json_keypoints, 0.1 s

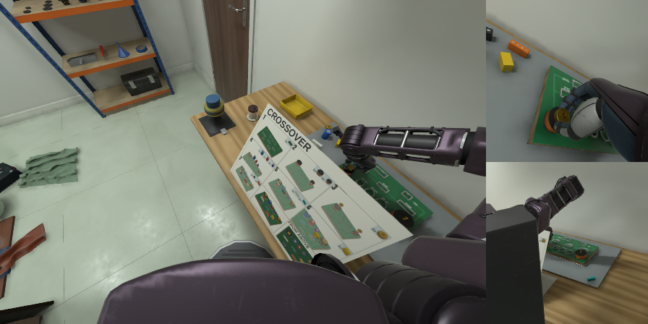R 424 -394 65, 0 0 -100, 12 -99 0, 19, tips 13 23 104, 20 55 106, 5 55 105, -8 36 47, -18 35 43. Base. Camera 121 -3 574, 54 0 -84, 0 -100 0
{"arm": {"points": [424.4, -394.4, 185.4, 422.0, -374.8, 65.5, 426.7, -413.6, 65.4], "thumb": [13.0, 23.1, 104.1], "index": [20.4, 54.5, 105.8], "middle": [5.0, 55.1, 105.2], "ring": [-8.3, 36.0, 47.2], "little": [-18.1, 34.7, 43.0]}, "base": [0.0, 0.0, 0.000]}

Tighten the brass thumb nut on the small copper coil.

{"arm": {"points": [424.1, -394.8, 185.3, 423.1, -382.7, 65.3, 425.5, -407.2, 65.3], "thumb": [14.0, 36.2, 100.1], "index": [18.7, 45.8, 103.2], "middle": [4.9, 48.7, 103.0], "ring": [-8.5, 36.0, 46.7], "little": [-17.8, 34.0, 43.1]}, "base": [-0.1, 0.0, 0.000]}
